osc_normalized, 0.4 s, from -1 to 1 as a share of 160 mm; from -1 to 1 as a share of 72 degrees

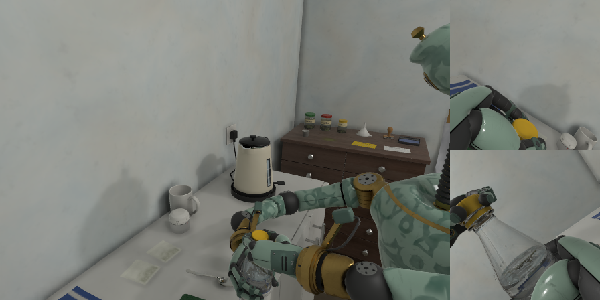R 465 13 137, -40 91 -8, 92 40 -1, 27, tips 9 18 102, 17 58 104, 2 57 106. L 471 -16 228, -11 -95 -31, -99 11 0, 6, tips 16 -26 103, 14 -51 104, 5 -38 49. Camera 634 384 552, -23 -91 -34, -97 25 -1

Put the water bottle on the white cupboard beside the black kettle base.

[0.000, 0.000, 0.000, 0.000, 0.000, 0.000, 0.70, 0.000, 0.000, 0.000, 0.000, 0.000, 0.000, 0.000, 0.000, 0.000, -0.007, 0.006, -0.006, 0.000, 0.002, -0.132, 1.00, -0.006, 0.002, 0.003, 0.000, 0.000, 0.000, 0.000, 0.000, 0.000]
